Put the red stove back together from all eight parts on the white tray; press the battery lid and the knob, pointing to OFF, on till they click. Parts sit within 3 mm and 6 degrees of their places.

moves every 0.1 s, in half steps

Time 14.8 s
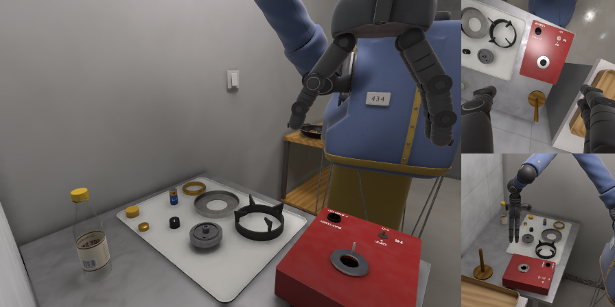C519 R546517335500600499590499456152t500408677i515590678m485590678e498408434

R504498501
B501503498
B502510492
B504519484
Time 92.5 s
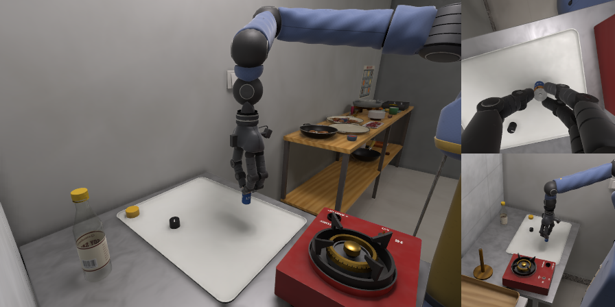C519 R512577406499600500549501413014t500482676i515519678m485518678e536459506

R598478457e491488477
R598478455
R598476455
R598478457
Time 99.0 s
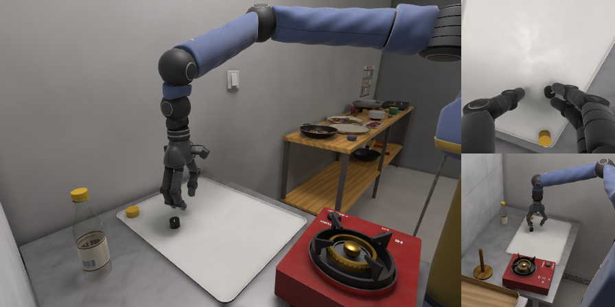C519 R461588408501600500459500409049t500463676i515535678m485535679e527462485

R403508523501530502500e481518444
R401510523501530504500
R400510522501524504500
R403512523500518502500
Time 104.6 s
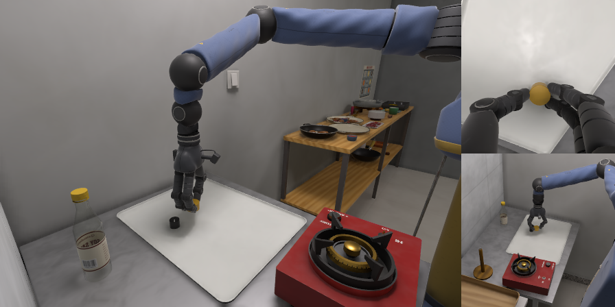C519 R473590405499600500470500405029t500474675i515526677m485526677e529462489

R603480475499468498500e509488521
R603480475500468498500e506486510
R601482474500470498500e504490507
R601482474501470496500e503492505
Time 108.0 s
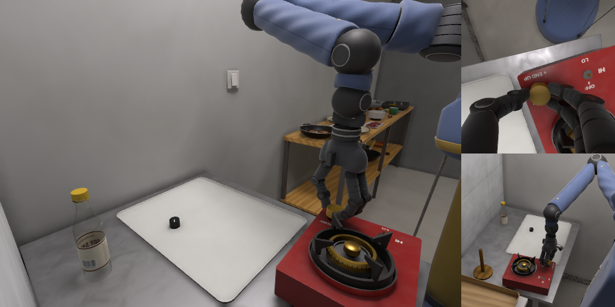C519 R564582382500600500549500413029t500474675i515526677m485526677e525454473

R502512500
R504512501
R504510501
R502508499
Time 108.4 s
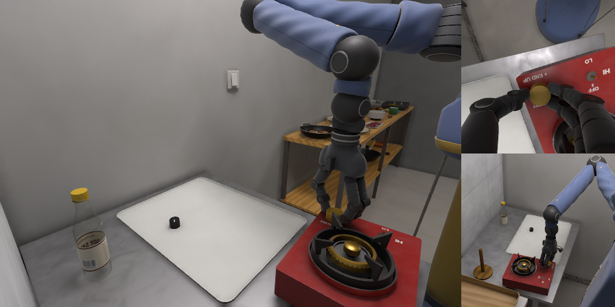C519 R564585382500600500549500413029t500474675i515526677m485526677e524456472

hold
hold
hold
R502510499
R502516499
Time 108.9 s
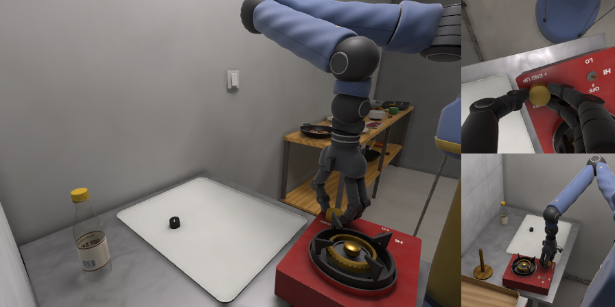C519 R564585382500600500549500413028t500474675i515525676m485525676e524456472

R502522500e499512496
R502528499
R502532499
R500534500
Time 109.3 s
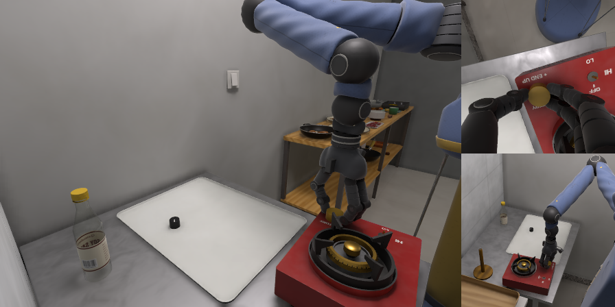C519 R564586382500600500549500413028t500474674i515525675m485524675e524456471

R500534500
hold
hold
R502524500
R502514500
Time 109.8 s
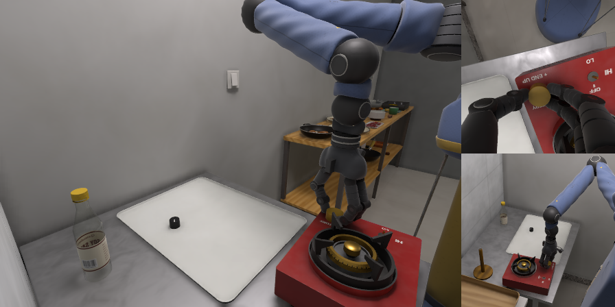C519 R564586382500600500549500413028t500474674i515525675m485524675e524456472

R502504500
R502496500
R502494499
R502492499
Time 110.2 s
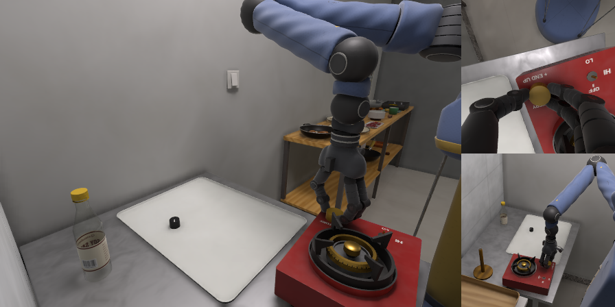C519 R564585382501600500549499413029t500474675i515526676m485525677e524456472

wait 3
R502496499t500513495i500490497m500490497
Rt500501500i500499500m500499500
R500498498t500499500i500501500m500501500
R500498498t500498500i500503500m500503500
R502486499t500497500i500504500m500504500
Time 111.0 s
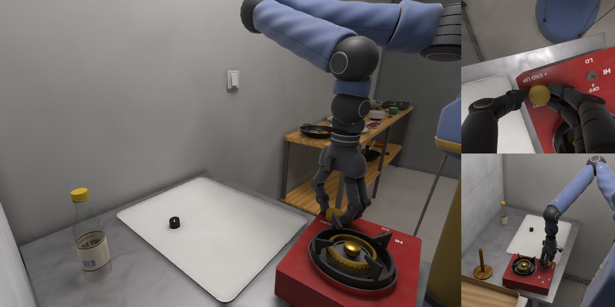C519 R564585382500600500549500413033t500472676i515528677m485527677e524456472

R498472500t500501500i500499500m500500499
R481458503t500499500i500501500m500501500
R457450508502498500500t500498500i500501500m500501500e516468543
R429464513502494500500t500496501i500503501m500503501e518478552
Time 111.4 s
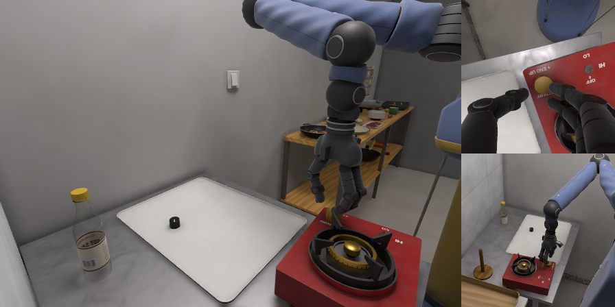C519 R559577383500600500550500413036t500470676i515529677m485529677e526451477

R407484516500490500500e517500556
R401502518500488500500t500497501e512510549
R398512520500488500500i500501500e510516535
R399516518501486502500e506516526
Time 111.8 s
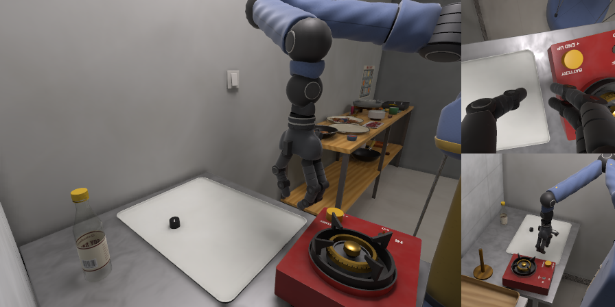C519 R537576387501600500557499418042t500467677i515532678m485531678e529451487

R401518518501486502500m500501500e503516519
R401518518500486502500e503512513
R402518519500486502500
R401518518499486504500
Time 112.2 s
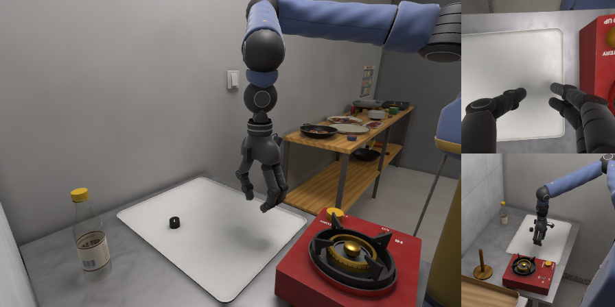C519 R514581391501600500566499425043t500466677i515532678m485532678e530453490

R401518516499486504500
R401518516500486502500e493510486
R401518518501486502500e491504477
R401518518501486502500e490508475
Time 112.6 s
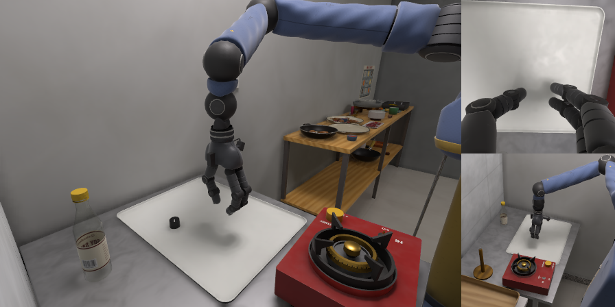C519 R491585396501600500573499432043t500466677i515532678m485532678e529455487

R401518516500486502500e488514472
R401518516499486504500e486528472
R403518517499488504500e486542474
R416520516501492502500
